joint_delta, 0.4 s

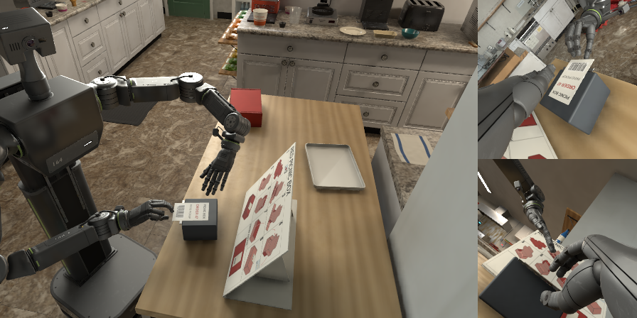R joints 42 40 -82 116 -66 -36 112, 476 35 957, 65 60 -48, 35 32 88, 26, tips 12 20 104, 20 59 105, 5 60 105, -8 34 55, -18 33 50. L joints 88 51 -90 78 128 -66 -68, 558 205 1003, 2 -11 -99, -8 99 -11, 24, tips 47 -87 62, 22 -121 81, 4 -126 89, -15 -122 82, -34 -103 71. Torso joints 733. Base. Camera 1007 -458 1757, -38 68 -63, 86 51 3

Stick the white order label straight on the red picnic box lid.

R510458509452503512503501t500499500i500500500m500501500r500500499l500500500 L500500500501500500501501t500500500i501499499m500497496r500500500l500499499 B500500500
